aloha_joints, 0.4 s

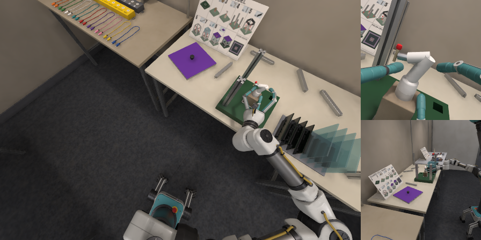R joints 123 52 -82 113 -157 71 -9, 865 -207 1004, 99 -10 -11, -11 -99 -10, 60, tips 0 -38 199, 31 18 200, -31 18 200. Torso joints 94. Base. Head 24 69. Camera 373 16 1557, 33 15 -93, 40 -92 -1
[2.141, 0.908, -1.438, 1.977, -2.749, 1.231, -0.155, 0.34, 0.000, -0.038, 0.199, 0.031, 0.018, 0.200, -0.031, 0.018, 0.200, 0.094, 0.000, 0.000, 0.000, 0.415, 1.200]

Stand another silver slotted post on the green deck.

[2.162, 0.930, -1.445, 2.037, -2.736, 1.269, -0.140, 0.34, 0.000, -0.038, 0.199, 0.031, 0.018, 0.200, -0.031, 0.018, 0.200, 0.094, 0.000, 0.000, 0.000, 0.415, 1.200]
